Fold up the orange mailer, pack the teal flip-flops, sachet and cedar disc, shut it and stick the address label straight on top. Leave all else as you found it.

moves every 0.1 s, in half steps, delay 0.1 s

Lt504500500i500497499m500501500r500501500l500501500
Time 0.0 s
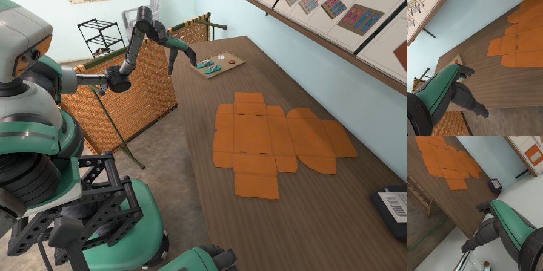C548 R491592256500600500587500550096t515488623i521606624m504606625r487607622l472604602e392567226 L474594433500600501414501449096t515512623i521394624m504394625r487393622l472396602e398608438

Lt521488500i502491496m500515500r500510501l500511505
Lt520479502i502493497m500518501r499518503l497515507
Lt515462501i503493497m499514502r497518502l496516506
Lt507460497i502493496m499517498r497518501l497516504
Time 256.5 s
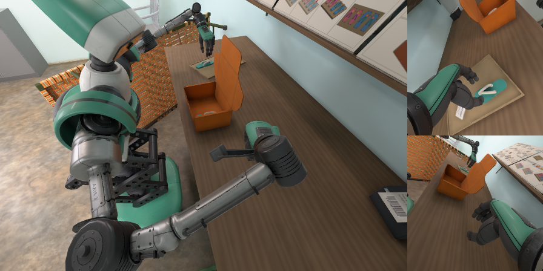C548 R528602329502597526510474596038t515520624i521573625m503574625r488574622l472576609e454589267 L499620526500600500447500585042t515482625i523425626m506425626r490460566l478461560e419597514

L500548500
L500540500
L499532499
L499526499
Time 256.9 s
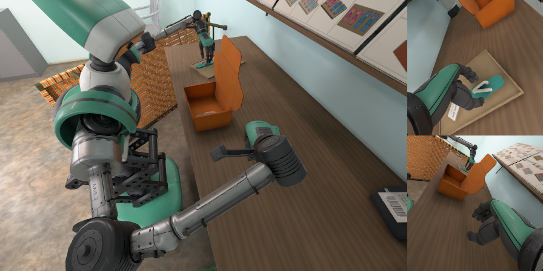C548 R528602329502597526510474596038t515520624i521573625m503574625r488574622l472576609e454589267 L500630526500600500447500585048t515484625i523422626m506421626r490460566l478461560e417599514

L500516500
hold
hold
hold
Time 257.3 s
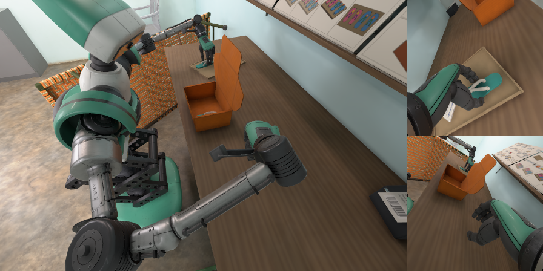C548 R528602329502597526510474596038t515520624i521573625m503574625r488574622l472576609e454589267 L500634526500600500447500585048t515484625i523422626m506421626r490460566l478461560e416600514

Lt500494500i500506500m500505500
hold
Lt500494500i500506500m500505500
Lt500495500i500506500m500506500
Lt500495500i500506500m500505500
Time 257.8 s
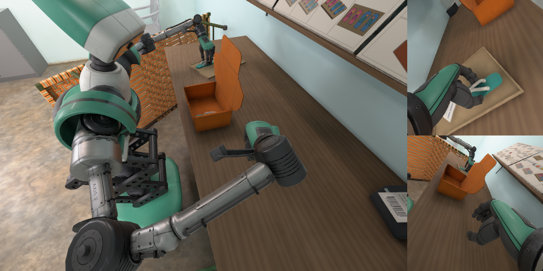C548 R528602329502597526510474596038t515520624i521573625m503574625r488574622l472576609e454589267 L499634526500600500447500585036t515478625i523429626m506427626r490460566l478461560e416600514

Lt500495500i500507500m500506500
Lt500497499i500503499m500502499
Lt500491498i500504498m500504498r500500499l501500499
Lt501485496i499506498m500506497r500500497l501500497
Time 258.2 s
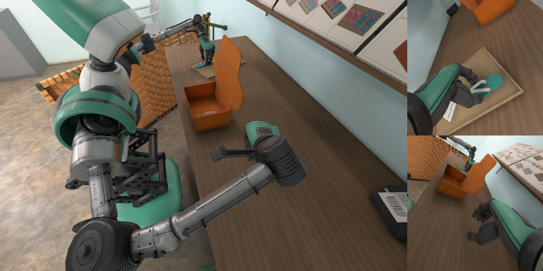C548 R528602329502597526510474596038t515520624i521573625m503574625r488574622l472576609e454589267 L500633526500600500447500585032t515478625i524433626m506430626r490460566l478461559e416600514

Lt501483496i499507498m500507498
Lr500500497l501500497
L500492500r500500497l501500498e496488502
L500482500l500500498e499488501
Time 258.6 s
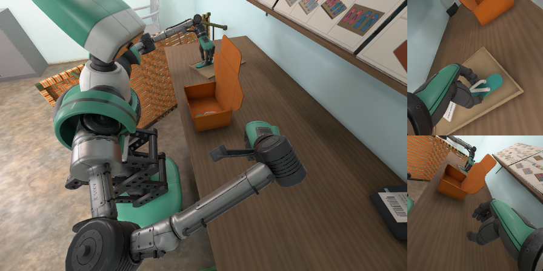C548 R528602329502597526510474596038t515520624i521573625m503574625r488574622l472576609e454589267 L499633526500600500447500585031t515477625i524433625m507429626r490460562l479461556e416600514

L500468500r500500497l500500498
L499456499
L497444495r500499497l500499498
L491436486
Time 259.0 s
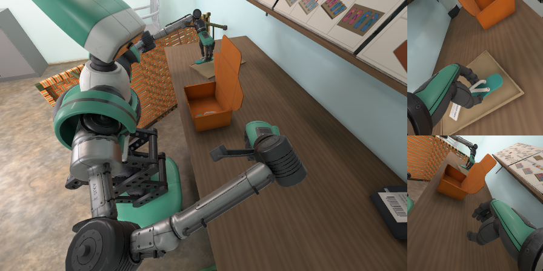C548 R528602329502597526510474596038t515520624i521573625m503574625r488574622l472576609e454589267 L499626526500600500447500585031t514477625i524433625m507429626r490460559l479461554e417598515

L489446485
L494472492r499499499l500499499
hold
hold
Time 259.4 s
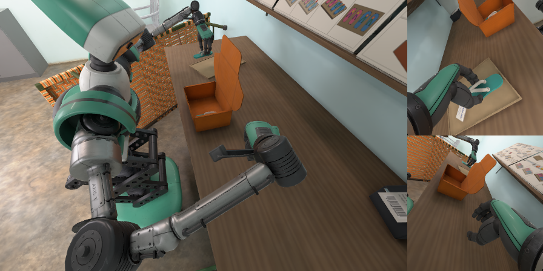C548 R528602329503597526510474596038t515520624i521573625m503574625r488574622l472576609e454589267 L498617524500600500447500585031t514477625i524433625m507429626r490459557l478459552e416595515

Lr500499499l500499499
hold
L496496475500510500500
L489490431501526501500
